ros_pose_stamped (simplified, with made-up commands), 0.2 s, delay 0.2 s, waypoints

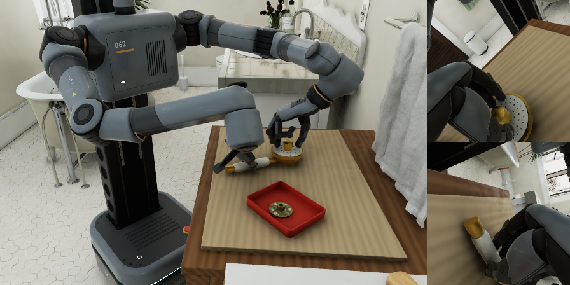R 552 52 33, 5 54 -84, -96 27 11, 15, tips 17 25 124, 25 58 124, 6 55 124, -14 43 56. L 589 158 70, -1 0 -100, 82 57 -1, 36, tips 17 -20 123, 26 -73 125, 6 -73 125, -13 -40 66. Camera 1071 -497 490, -68 56 -47, 64 77 -1
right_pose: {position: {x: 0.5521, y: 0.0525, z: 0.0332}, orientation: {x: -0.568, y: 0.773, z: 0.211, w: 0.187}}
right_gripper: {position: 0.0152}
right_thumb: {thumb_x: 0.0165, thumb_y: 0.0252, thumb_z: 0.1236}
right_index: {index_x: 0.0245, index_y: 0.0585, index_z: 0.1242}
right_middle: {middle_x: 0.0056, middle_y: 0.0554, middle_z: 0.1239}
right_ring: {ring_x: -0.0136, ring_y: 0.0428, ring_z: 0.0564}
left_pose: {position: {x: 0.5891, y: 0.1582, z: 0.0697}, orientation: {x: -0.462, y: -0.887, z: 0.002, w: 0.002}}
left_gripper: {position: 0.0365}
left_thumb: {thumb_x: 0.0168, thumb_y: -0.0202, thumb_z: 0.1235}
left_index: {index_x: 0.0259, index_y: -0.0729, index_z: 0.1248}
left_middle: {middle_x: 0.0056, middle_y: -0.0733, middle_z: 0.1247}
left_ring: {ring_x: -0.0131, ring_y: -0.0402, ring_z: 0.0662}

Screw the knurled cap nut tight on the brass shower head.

right_pose: {position: {x: 0.5520, y: 0.0531, z: 0.0325}, orientation: {x: -0.567, y: 0.774, z: 0.206, w: 0.191}}
right_gripper: {position: 0.0011}
right_thumb: {thumb_x: 0.0224, thumb_y: 0.0560, thumb_z: 0.1126}
right_index: {index_x: 0.0235, index_y: 0.0438, index_z: 0.1180}
right_middle: {middle_x: 0.0056, middle_y: 0.0419, middle_z: 0.1162}
right_ring: {ring_x: -0.0135, ring_y: 0.0428, ring_z: 0.0563}
left_pose: {position: {x: 0.5920, y: 0.1566, z: 0.0695}, orientation: {x: -0.320, y: -0.948, z: -0.001, w: 0.003}}
left_gripper: {position: 0.0364}
left_thumb: {thumb_x: 0.0167, thumb_y: -0.0194, thumb_z: 0.1230}
left_index: {index_x: 0.0259, index_y: -0.0737, index_z: 0.1246}
left_ring: {ring_x: -0.0134, ring_y: -0.0401, ring_z: 0.0653}
